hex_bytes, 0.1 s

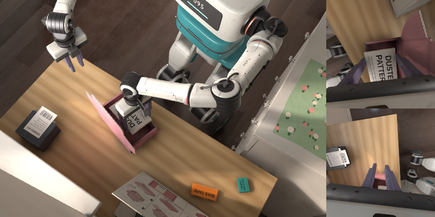R -298 1120 645, 0 100 0, 77 0 64, 28. L -72 1229 468, 2 99 -11, -77 -5 -64, 98. Base. Camera 1338, 2 92 39, 100 -2 0

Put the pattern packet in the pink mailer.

800800800800800800C8F7EC8478A6800800800405800800800
